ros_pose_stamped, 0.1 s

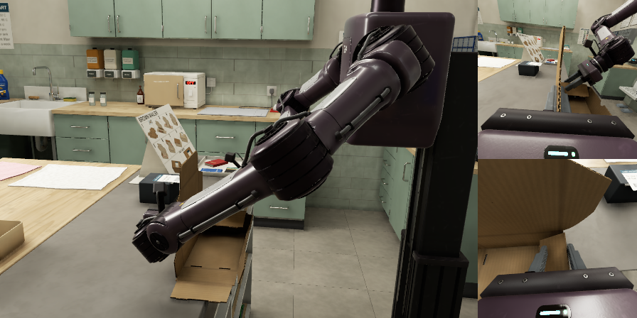R 452 -83 72, 71 -5 -70, 0 -100 7, 40. L 500 86 142, 1 -100 -8, -100 -1 1, 2. Base. Camera 241 996 517, 13 -96 -26, -99 -14 2
right_pose: {position: {x: 0.4523, y: -0.0833, z: 0.0720}, orientation: {x: 0.923, y: 0.014, z: 0.384, w: 0.033}}
right_gripper: {position: 0.0398}
left_pose: {position: {x: 0.4999, y: 0.0862, z: 0.1417}, orientation: {x: 0.525, y: -0.513, z: 0.481, w: 0.480}}
left_gripper: {position: 0.0024}
base: {forward: 0.0000, left: 0.0000, turn_left: 0.000}

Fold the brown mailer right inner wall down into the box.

right_pose: {position: {x: 0.4498, y: -0.0853, z: 0.0655}, orientation: {x: 0.923, y: 0.005, z: 0.384, w: 0.011}}
right_gripper: {position: 0.0384}
left_pose: {position: {x: 0.4990, y: 0.0846, z: 0.1400}, orientation: {x: 0.526, y: -0.512, z: 0.478, w: 0.483}}
left_gripper: {position: 0.0000}
base: {forward: 0.0000, left: -0.0001, turn_left: 0.001}
